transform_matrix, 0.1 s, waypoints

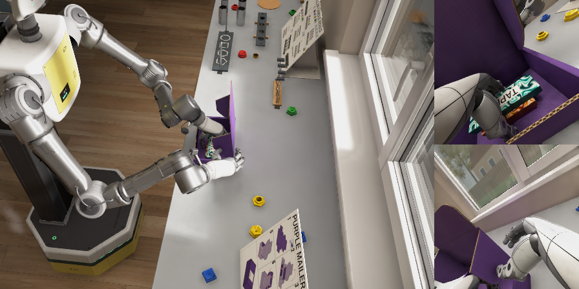R 730 -124 924, 3 93 -37, 100 -3 0, 47, tips 13 20 134, 24 83 136, 7 83 135, -11 84 132. L 666 0 798, 0 0 -100, -100 -3 0, 66, tips 12 -9 134, 25 -92 136, 6 -92 135, -11 -93 131. Base. Camera 769 -1112 2056, -5 67 -74, 99 10 2
right matrix: 0.007 1.000 0.026 0.730 0.375 -0.027 0.927 -0.124 0.927 0.003 -0.375 0.924; gripper: 0.047; thumb: 0.013 0.020 0.134; index: 0.024 0.083 0.136; middle: 0.007 0.083 0.135; ring: -0.011 0.084 0.132
left matrix: 0.030 -1.000 0.004 0.666 -1.000 -0.030 0.005 0.000 -0.005 -0.004 -1.000 0.798; gripper: 0.066; thumb: 0.012 -0.009 0.134; index: 0.025 -0.092 0.136; middle: 0.006 -0.092 0.135; ring: -0.011 -0.093 0.131
base: 0.000 0.000 0.000

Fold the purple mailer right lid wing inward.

right matrix: -0.074 0.996 0.053 0.726 0.375 -0.021 0.927 -0.092 0.924 0.089 -0.372 0.938; gripper: 0.036; thumb: 0.015 0.026 0.134; index: 0.024 0.076 0.136; middle: 0.007 0.077 0.135; ring: -0.011 0.078 0.132
left matrix: 0.030 -1.000 -0.003 0.664 -1.000 -0.030 0.004 0.001 -0.004 0.003 -1.000 0.792; gripper: 0.051; thumb: 0.012 -0.012 0.134; index: 0.025 -0.090 0.136; middle: 0.006 -0.090 0.135
